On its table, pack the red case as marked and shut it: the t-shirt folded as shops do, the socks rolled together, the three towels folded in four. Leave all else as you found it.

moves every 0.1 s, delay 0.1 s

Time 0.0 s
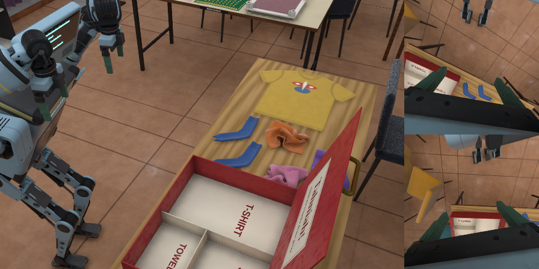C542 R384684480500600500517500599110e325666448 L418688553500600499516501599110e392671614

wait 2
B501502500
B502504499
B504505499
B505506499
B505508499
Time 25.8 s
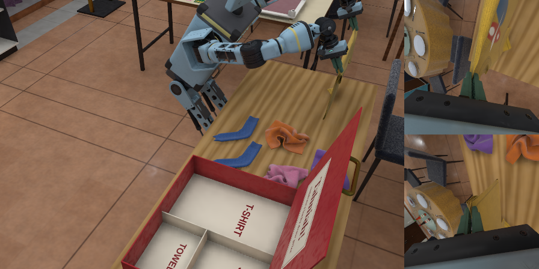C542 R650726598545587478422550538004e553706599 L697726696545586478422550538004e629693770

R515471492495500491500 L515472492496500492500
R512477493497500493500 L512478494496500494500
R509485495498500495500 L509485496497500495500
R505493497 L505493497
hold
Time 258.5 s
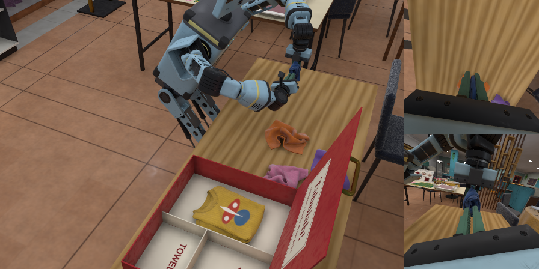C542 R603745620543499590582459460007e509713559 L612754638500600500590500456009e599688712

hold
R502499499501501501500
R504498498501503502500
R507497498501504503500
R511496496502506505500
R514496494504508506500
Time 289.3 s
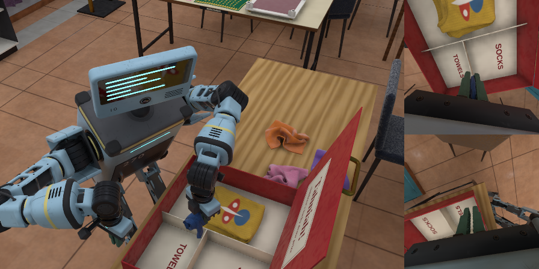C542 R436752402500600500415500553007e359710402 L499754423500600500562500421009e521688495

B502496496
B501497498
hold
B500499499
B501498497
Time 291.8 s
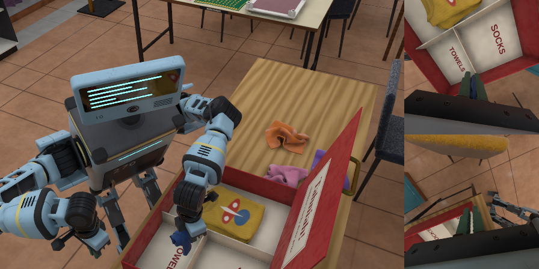C542 R422752394500600500419500558007e345710398 L492755409502600505542504409008e515691479

L519508497504518498500
L518508498504518499500
L518509498504517498500
L518511498504517498500
L517511498505518498500
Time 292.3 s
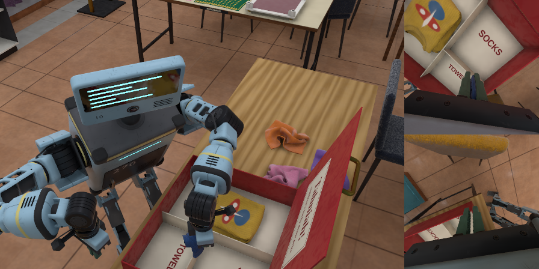C542 R422752394500600500419500558007e345710398 L503760408507599512509511401008e516698475

L517511498505518498500
L517511499505517498500
L516512499504517499500
L516512498504518499500
L517513499505518498500
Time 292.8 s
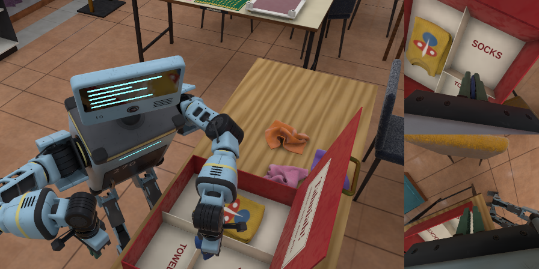C542 R422752393500600500419500558007e345710398 L512766407515597517477520405008e517704473

L517514499505518498500
L518515499504518498500
L519515500504517498500
L518517500504517498500
L517518500504518498500
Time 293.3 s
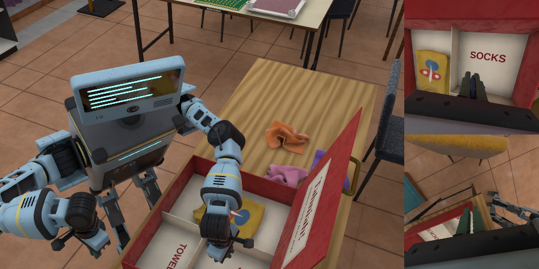C542 R422752393500600500419500558007e345710398 L522774407524595519447530420007e518710472

L515519500505518499500
L513520500505517499500
L511520499504517498500
L508520500504518498500
L504521500504517498500
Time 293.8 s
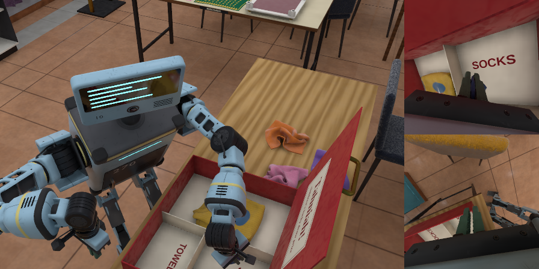C542 R422752393500600500419500558007e345710398 L530785407533593518425537445007e521715471

L501524500503512499500
L499527499502508500500
L499528499502507499500e500518498
L498527499501507499500e500519496
L493524498501505500500
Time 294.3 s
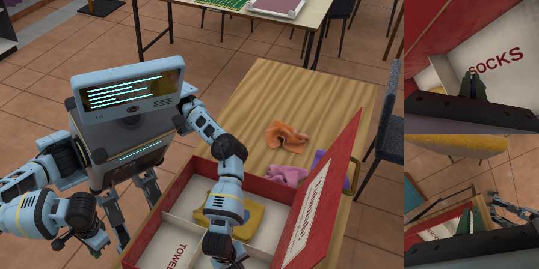C542 R422752393500600500419500558007e345710398 L531799407539591515416542465007e521723470

L489520497501503500500
L488514497
L489508497
L494503498
hold
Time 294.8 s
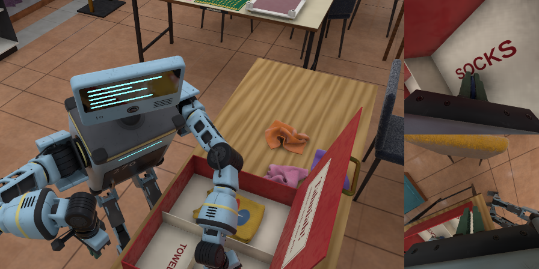C542 R422752393500600500419500558007e345710398 L526808405540591514415542470007e517730467

hold
L498500499500500500503
L497499498500501500514
L496499498
L496499498499500500508
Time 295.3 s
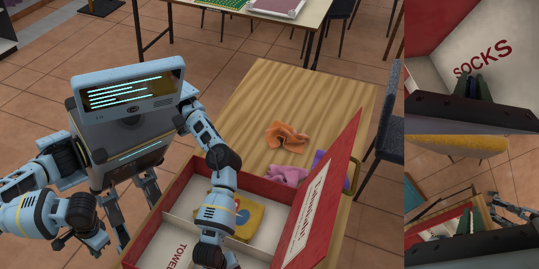C542 R422752394500600500419500558007e345710398 L525808404540591514414542471021e516730467

L497499499
L496499499500500500508
L496498499
L496499498500500500508
L497498498
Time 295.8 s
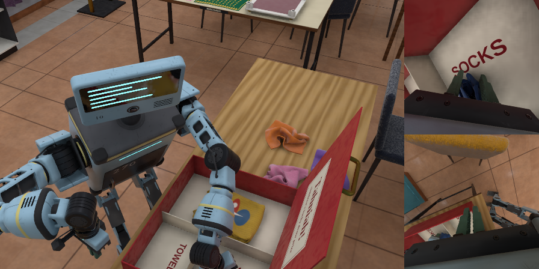C542 R422752394500600500419500558007e345710398 L523807404541590514415543470043e515729466

L496498499
hold
L500499499
L502499494
L503497488
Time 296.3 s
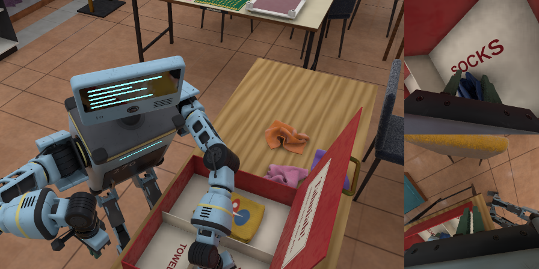C542 R422752394500600500419500558007e345710398 L522806403540591514415542470045e515729466

L505493484e486514494
L506490484500500501500e487514496
L506486493499500505500e503499501
L505481501497501509500e523482509
L507476506496500511500
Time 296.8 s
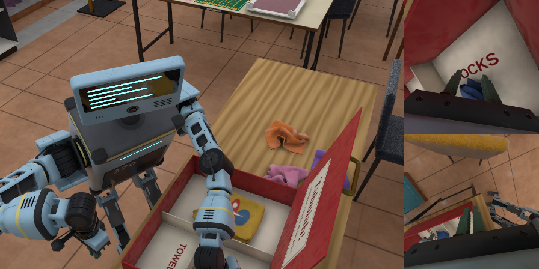C542 R422752393500600500419500558007e345710398 L525801397535593512412537470045e510733464

L506475508496500512500
L504474507496500512500
L502474505497500510500
L501475504497500509500
L500476504497500509500
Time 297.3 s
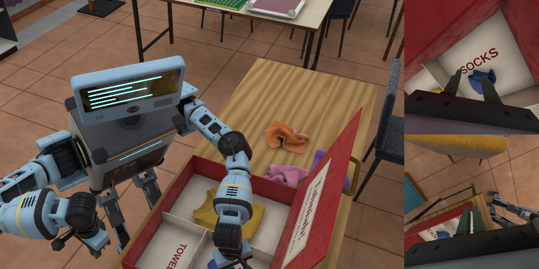C542 R422752394500600500419500558007e345710398 L527787400516599505407517468045e526722473

L499475503498500509500
L498476503498500508500
L498481502498500506500
L499488502499500505500
L499494501
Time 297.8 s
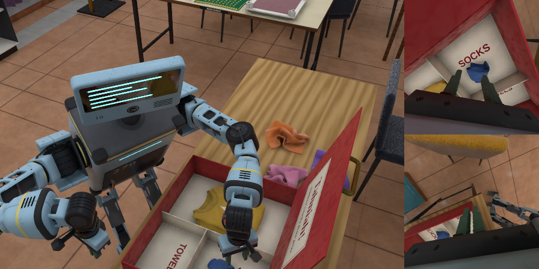C542 R422752394500600500419500558007e345710398 L526775402502600500405502468045e532717478

L500498500
hold
hold
R506501501500498500506 L501500504500496500500
R514503503500497500500 L501499508500492500500
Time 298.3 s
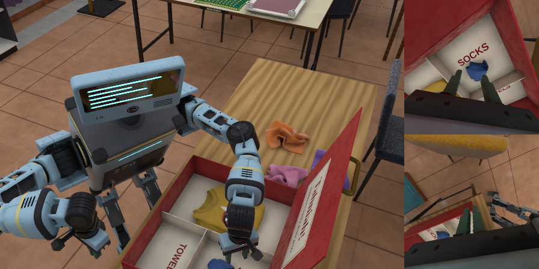C542 R422752394500600500419500558009e345710398 L526774402500600500406500467045e533716479

R524505505500495500500 L502498513500488500500
R530506506500493500503 L502498517500485500500
R533507507500492500500 L502498519500483500500
R533508507500492500503 L502497520500483500500
R533507506500492499500e531493495 L502497519500483500500
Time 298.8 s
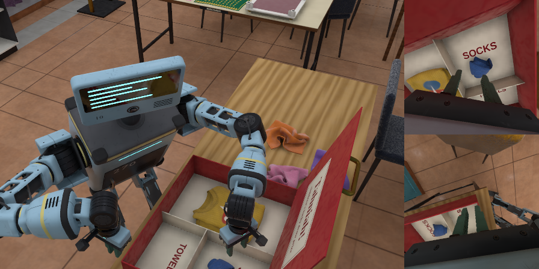C542 R437755397499600501412499548019e358708394 L526773411500600500418500443045e539713486

R533507506500492499503e531494496 L502498519500483500500
R533507507499492500500 L502497519500483500500
R533508507499492500503 L502498519501482501497e509490517
R533507506500492499500 L502498519501482501500
R532507507500492499504 L502497519500483500500
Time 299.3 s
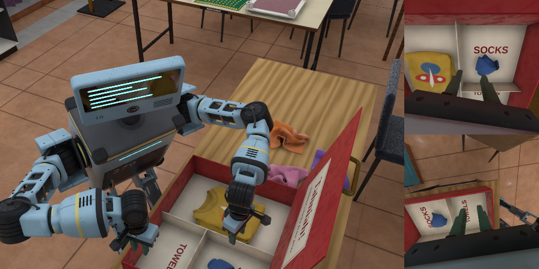C542 R455760402499600500406499533025e376707392 L527772422500600500442500419042e545708495

R532507507500492500500 L502497519500483500500
R533507507500492500503 L502498520501483500500
R533508506500492500500 L503497519500483500500
R533507506500492499503 L502497519500483500500
R533507507500492499500 L502497519500483500500
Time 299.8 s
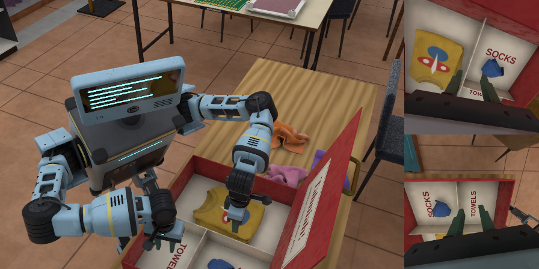C542 R473764406499600500402499518035e395708393 L528770432500600499471499404042e550704504

R533507507500492500503e533502509 L502498519501483500500
R533507507500492500500 L502498519501483500500
R532507507500492499500 L502498518500484500497
R525506505499494499500 L502498515500487500497
R517504503499496499500 L501498510500491500500
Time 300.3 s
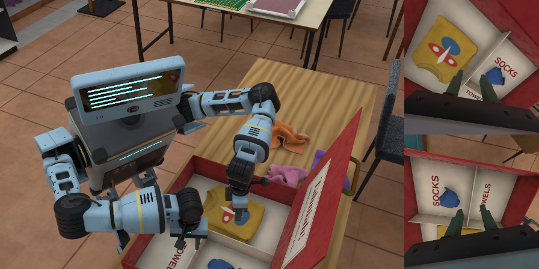C542 R491768411500600501400500503038e413711398 L529769443501600500503500400039e553701514

R508502501 L500499505
R502501500500499500503
hold
R500500500
hold
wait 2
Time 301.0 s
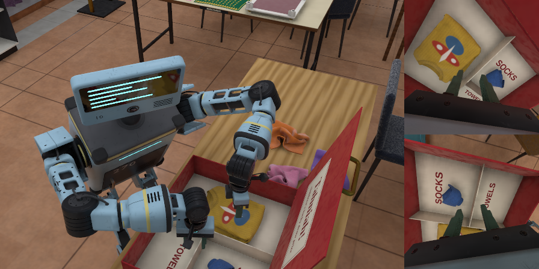C542 R494769411500600500400500500041e417712400 L529768444501600500508500400039e554701516

hold
L500500499
hold
R500500499
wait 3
B500501501
B499504503
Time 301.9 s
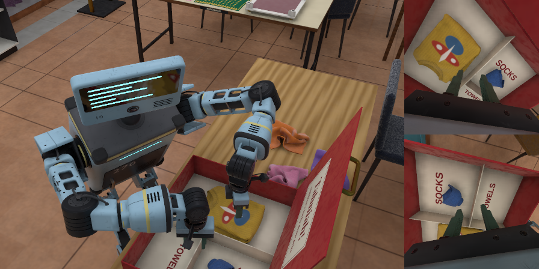C542 R494768411500600500400500500041e417712400 L529768444501600500508500400039e554701516

L500500500500499501500 B497508505
B496511507
L501500502500500500500 B495514509
B495516511
B494519513
